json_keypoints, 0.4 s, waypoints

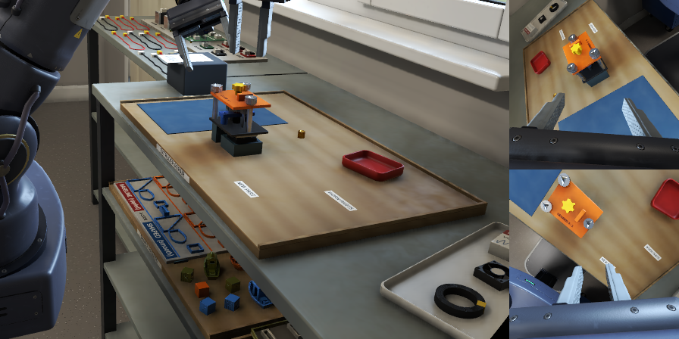R 473 -14 216, -1 -1 -100, 72 -70 0, 32. L 516 223 146, -1 -74 -67, -80 41 -45, 82. Camera 37 -844 405, 45 80 -39, 89 -46 8
{"right": {"points": [473.4, -13.3, 335.8, 453.9, 4.2, 215.8, 491.4, -32.1, 215.8]}, "left": {"points": [517.7, 312.6, 226.6, 475.8, 244.3, 123.7, 556.9, 202.3, 169.1]}}

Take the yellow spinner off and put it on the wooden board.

{"right": {"points": [500.3, 54.5, 308.9, 475.0, 63.2, 189.0, 524.3, 46.0, 188.7]}, "left": {"points": [513.5, 289.6, 157.4, 462.1, 178.8, 111.8, 562.2, 171.8, 130.2]}}
